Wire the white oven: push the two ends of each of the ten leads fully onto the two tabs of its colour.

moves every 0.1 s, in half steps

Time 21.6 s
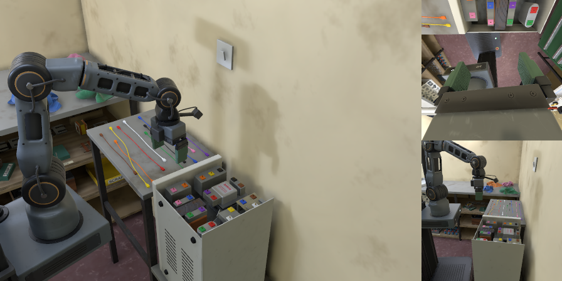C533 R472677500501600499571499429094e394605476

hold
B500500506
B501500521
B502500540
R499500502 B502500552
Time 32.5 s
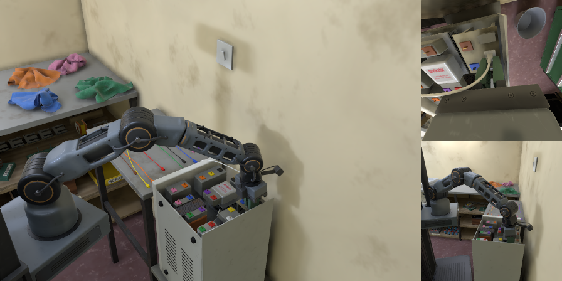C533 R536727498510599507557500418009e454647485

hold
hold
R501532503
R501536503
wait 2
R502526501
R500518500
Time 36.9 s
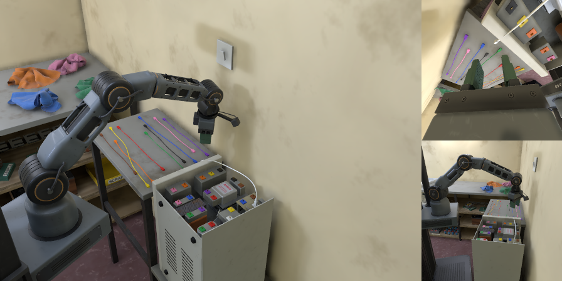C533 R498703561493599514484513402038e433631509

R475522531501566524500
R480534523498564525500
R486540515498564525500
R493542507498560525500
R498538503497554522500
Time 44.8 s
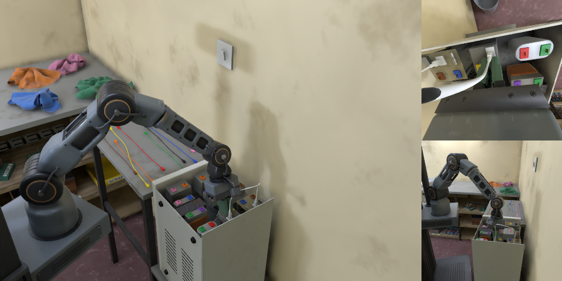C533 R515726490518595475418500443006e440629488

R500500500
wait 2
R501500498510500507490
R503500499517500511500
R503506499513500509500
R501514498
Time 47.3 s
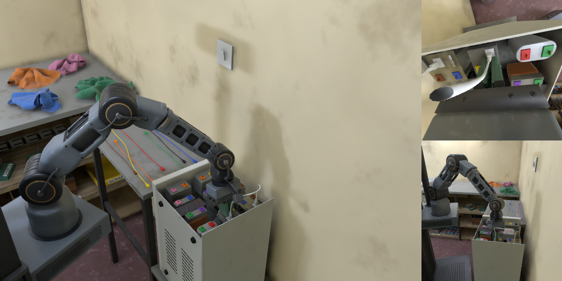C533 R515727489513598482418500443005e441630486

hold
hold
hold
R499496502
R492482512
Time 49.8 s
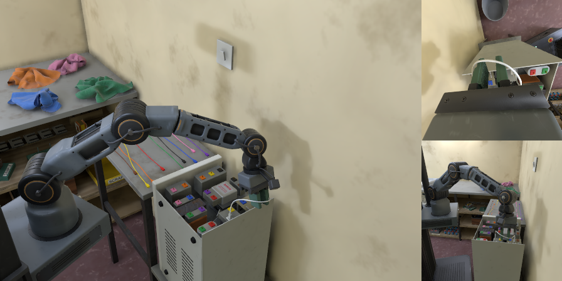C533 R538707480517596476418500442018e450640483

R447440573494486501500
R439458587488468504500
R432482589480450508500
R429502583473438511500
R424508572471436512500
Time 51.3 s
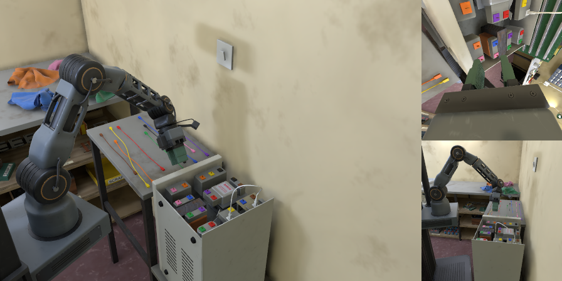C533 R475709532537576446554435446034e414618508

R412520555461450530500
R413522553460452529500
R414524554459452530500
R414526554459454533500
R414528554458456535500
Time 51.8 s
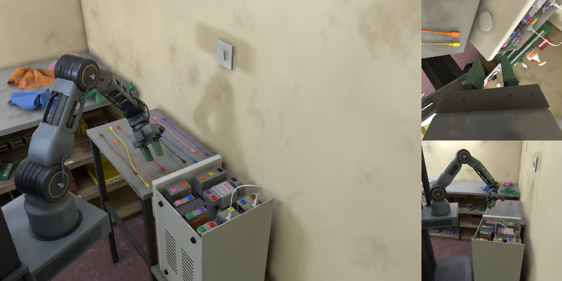C533 R452715547543565437584445501034e406623521

R414530554455458535500
R414532554455458535500
R419532550457460536500
R443542532460466536500
R470552514462472533500
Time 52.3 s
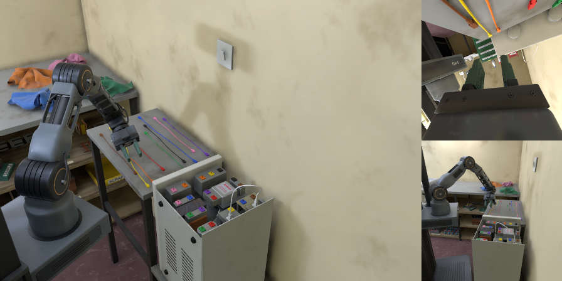C533 R433724558548553430587483547034e397634536

R491550499471478526500
R503540492479484517500
R505522492489492510500
hold
R500500500
hold
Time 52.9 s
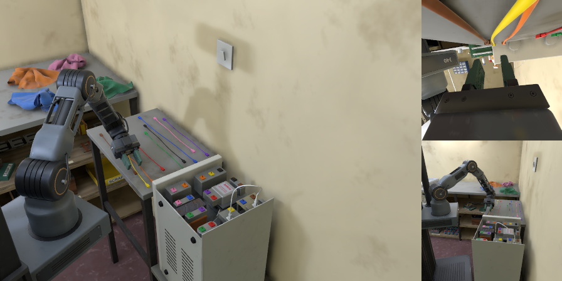C533 R432731558549548428583500556034e397642541

R500502500500500500480
R501514503
R501524503500498500500
R499526502
R499518502
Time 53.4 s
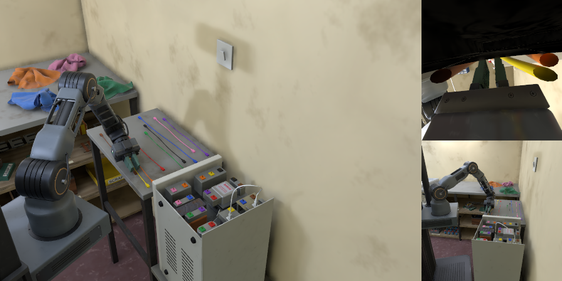C533 R432736558550548428582500557014e397644543

R500510500
R498504499
R496500495
R493498496
R492500495
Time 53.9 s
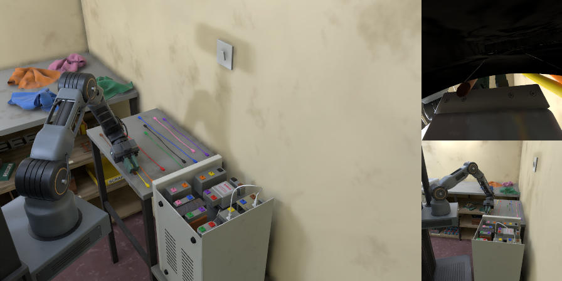C533 R431736557550548428582500557014e397645543

R492500495
R493500496
R495500497
R497504498
R498506499
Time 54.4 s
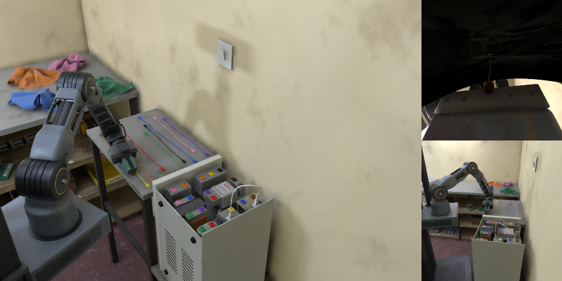C533 R430737556550548428582500557014e396644543

R500506500
R500504500
hold
R500500500500500500486
hold
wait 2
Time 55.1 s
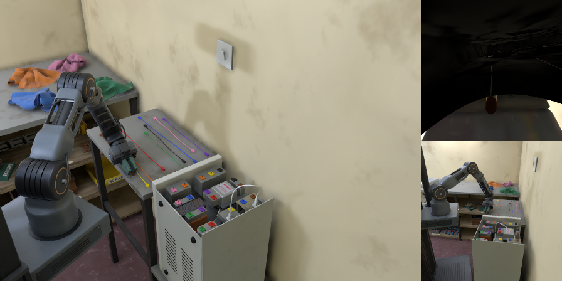C533 R430738556550548428582500557012e396645544

hold
hold
hold
hold
R504476498503500499500
R513450494508502495500
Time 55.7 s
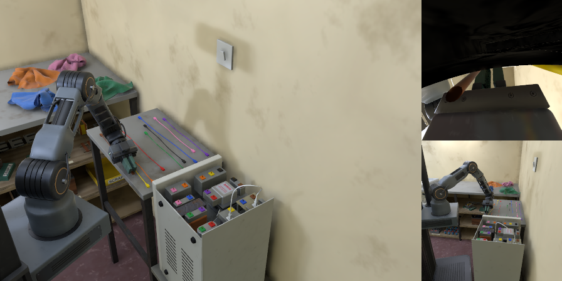C533 R430734556550549429582499557009e396644543

R540432483524506489500
R567428470539510480500
R586426460551516476500
R594430459556518477500
R602444457557522478500
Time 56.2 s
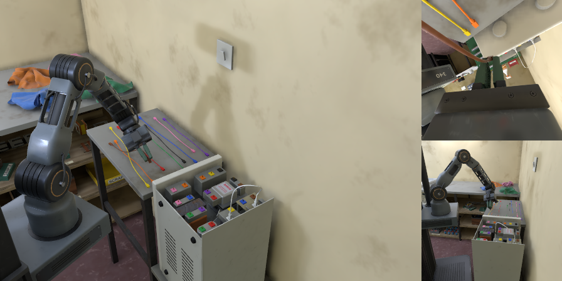C533 R450716547553566446585464539009e402623524

R611460455558524481500
R616480454559524483500
R621494455558526485500
R621502455555528488500
R621506455556528491500
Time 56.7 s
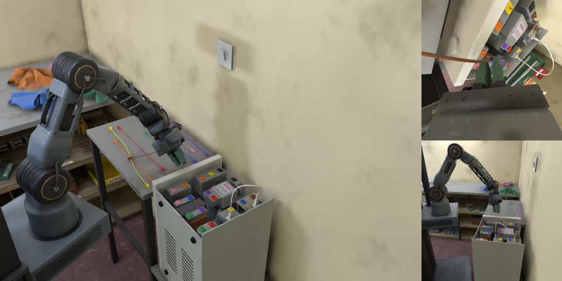C533 R481713535552581472583444493009e411615505

R621506455557528497500
R621504455556530498500
R623504454557532501500
R621504455554532505500
R621504455552532508500
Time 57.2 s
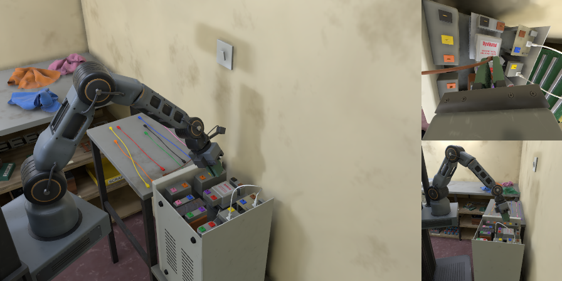C533 R512713522547588501574461445009e425618495

R618506455551532510500
R611514458549532513500
R601524463545530515500
R579530475537522512500
R554530483527516510500
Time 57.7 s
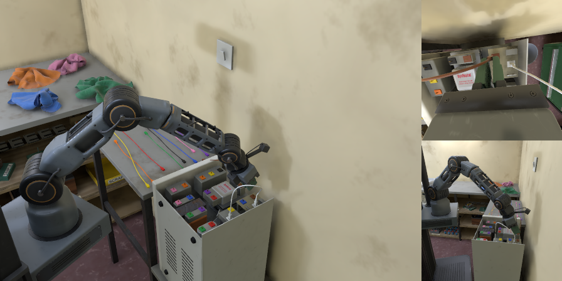C533 R537718512540588525559496420009e443632487

R528520494516508505500
R510510499
hold
hold
R492512497498500503507
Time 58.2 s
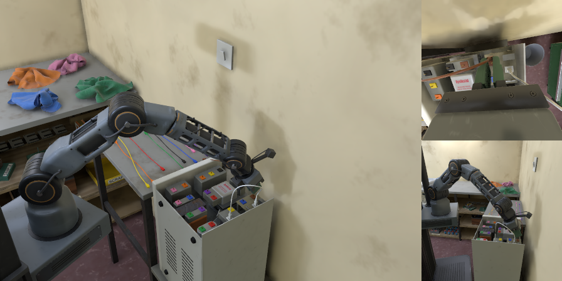C533 R539720512539588528557500418009e447636486

R486522493497500505500
R484524492
R487520494498500503500
R492516497
R497514498
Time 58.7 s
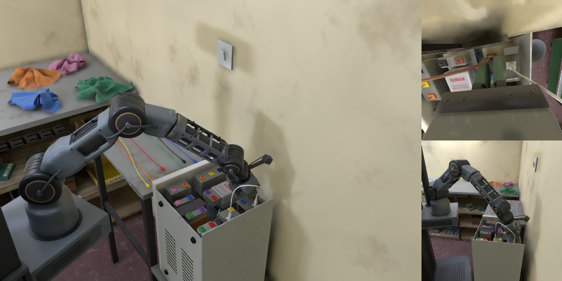C533 R536726510536590526558500418009e447637486

R498510499
R498508499499500502507
R496504499490500515500
R492502497481500528500
R491500496476500532500
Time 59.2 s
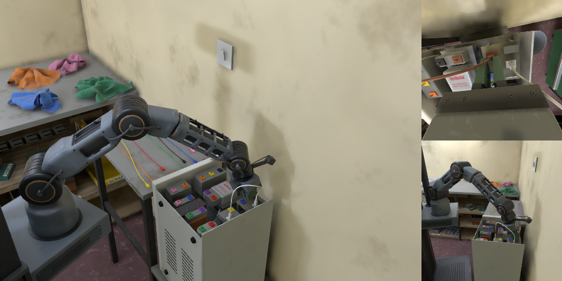C533 R536726510525595518557500418010e449639487

R491500496478500531500
R495500497486500522500
hold
hold
hold
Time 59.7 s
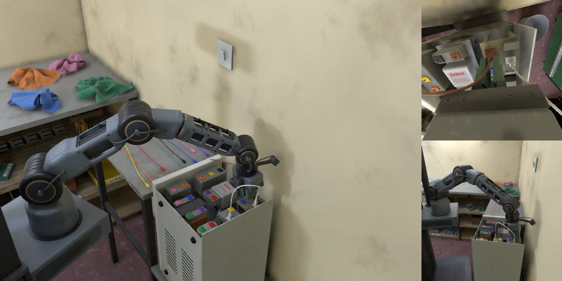C533 R535725509514598510557500418010e451644489

R499504502499500502490
R501504503
hold
hold
R502504501
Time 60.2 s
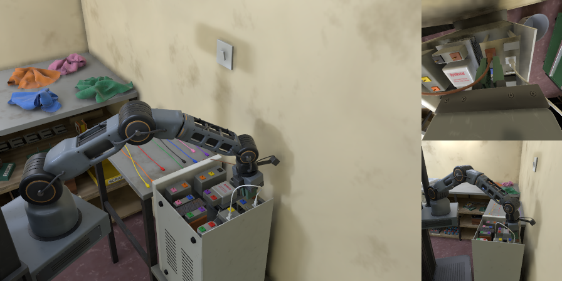C533 R535725509514599510557500418009e452645489

hold
hold
R500504500
R497504498
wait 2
R497510501497500505500
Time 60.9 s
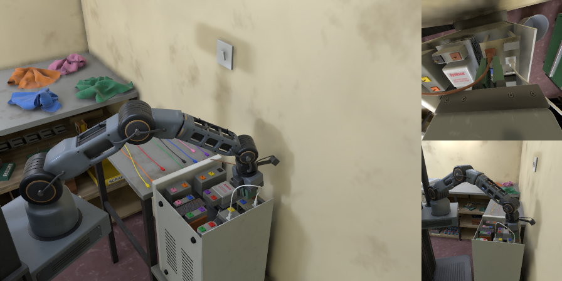C533 R535725509514598510557500418009e451644489

R499516502493500510500
R501522503492498512500
R501528503492498512500
R501532503
R501534503
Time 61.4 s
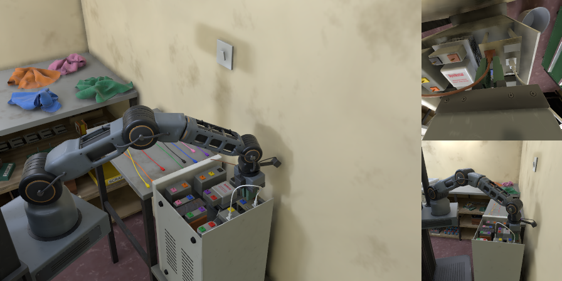C533 R535727509508599506557500418009e454649490

R499530502
hold
hold
R499534502
R499536502
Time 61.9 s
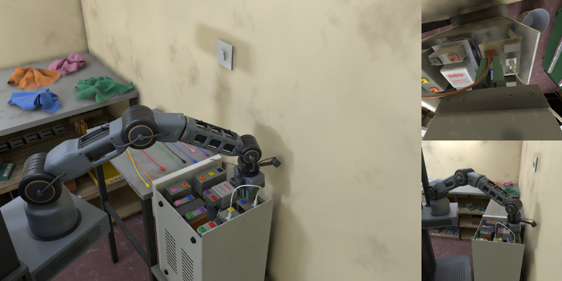C533 R535727509509599506557500418009e454649490

hold
hold
R499526502
R499518502
R497510501
R497504501498500503510
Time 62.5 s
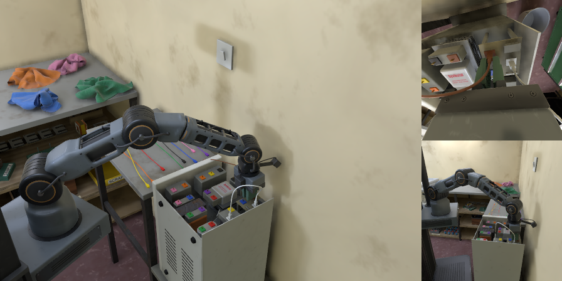C533 R535727509508599506557500418009e454649490

R497502501498500503509
hold
hold
R498496499
R490476493
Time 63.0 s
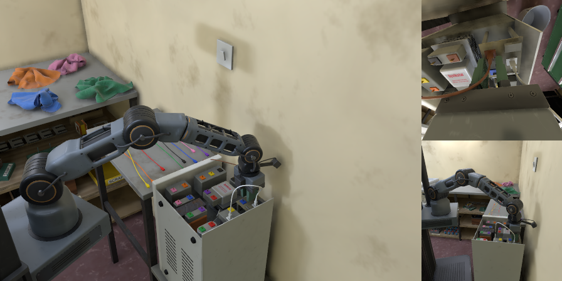C533 R535727509507600505557500418018e454649491

R481452485
R475420484
R471404493
R460420536
R447454585502500501500
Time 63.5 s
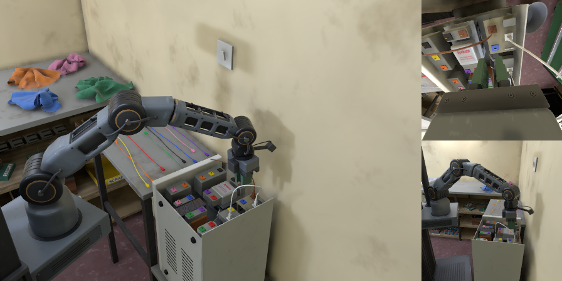C533 R528708509507600505557500418018e445635489

R441484616
R439498623500500500500
R436504623
R436506623
R442504615
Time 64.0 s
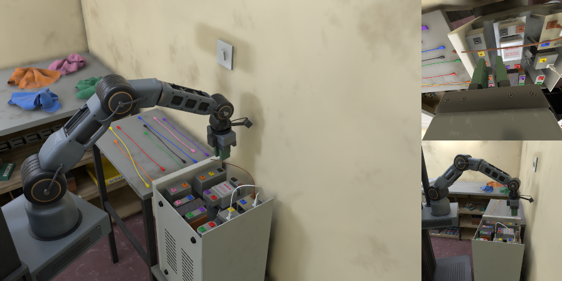C533 R511707541508600505557500418018e436630502

R449504600501500498500
R460502579
R473502556
R486502529
hold
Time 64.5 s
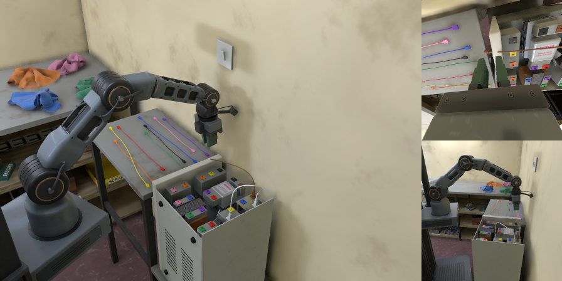C533 R502707560509599505557499418018e433631510

hold
hold
R500500500
hold
R499502502501506503520
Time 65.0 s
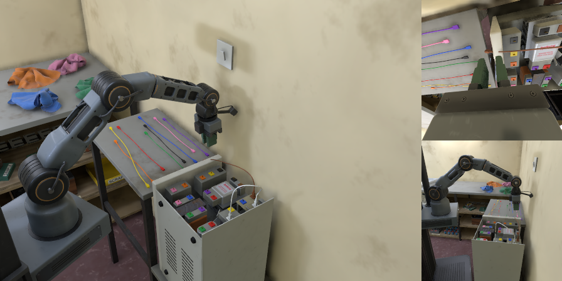C533 R502707560508599506557500418018e433631510

R498504503504516505500
R497506505505528508500
R496508507505538510500
R493510510506546513500
R492512509506552516500
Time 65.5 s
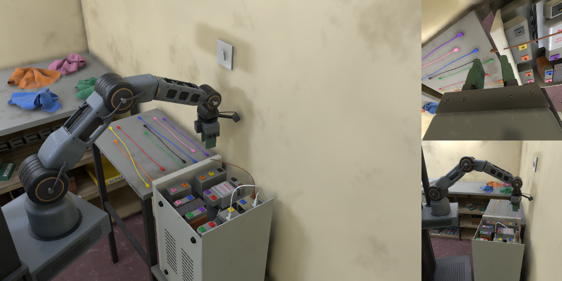C533 R501709562501600509527508404038e434633511

R491514511504558519500
R491514511503560521500
R491514513501560520500
R491512511501560520500
R491512511500560522500
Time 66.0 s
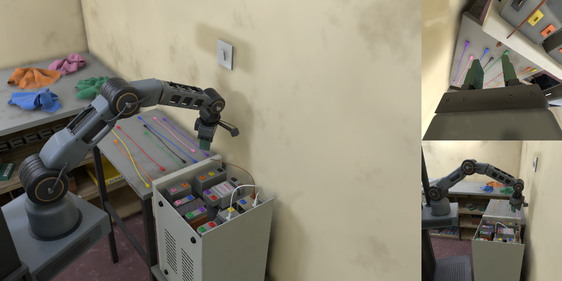C533 R498713565489598514471510405038e437637512

R491514511497560522500
R492512512496558521500
R491512511495556523500
R493510510496552521500
R495510508495544518500
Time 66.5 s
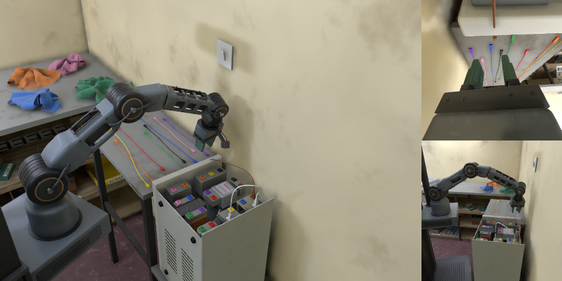C533 R496716567478596519428497431038e440642513

R495508508495536516500
R494506506496528514500
R495506504497518508500
R499502502498508503500
hold
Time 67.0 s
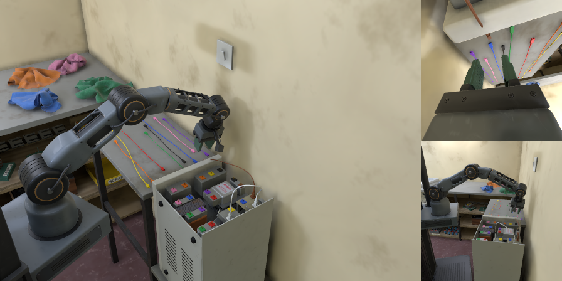C533 R495718569474594520417489446038e441644514

R500500500500500500500
hold
hold
R503516492503498499480
R504532483504496501500
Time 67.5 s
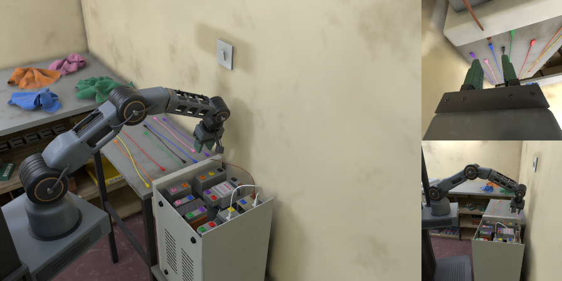C533 R495720568474594521417490445038e441644514

R503536481
R503530485503498499500
R502524489
R501520491
hold
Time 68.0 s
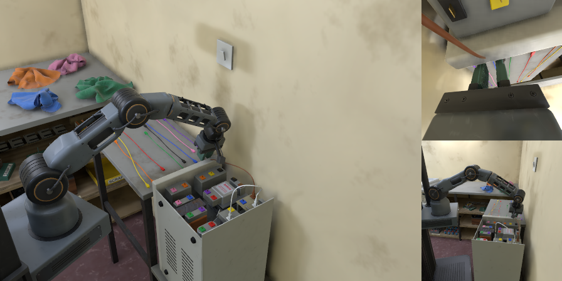C533 R496727564474594522418490443018e443646513

hold
R500500500
R500500500500500500482
hold
hold
hold
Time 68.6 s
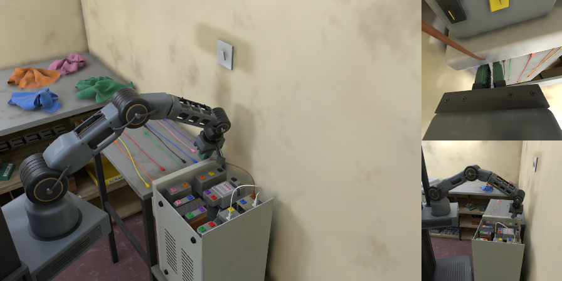C533 R496727564474594522418490443006e443646512

hold
hold
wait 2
R503476499
R509452494498500499500
R524436475491498492500
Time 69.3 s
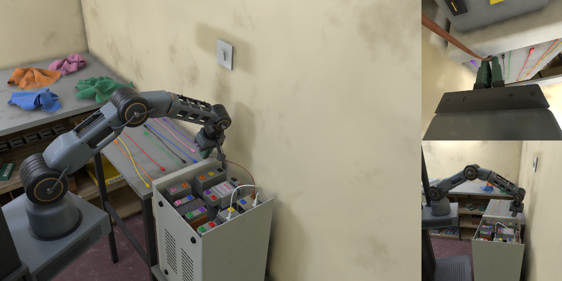C533 R497722564474594522418490444006e443644512

R542438451482498484500
R564456427471498474500
R581476409466498468500
R591486402464498467500
R590490403463496466500
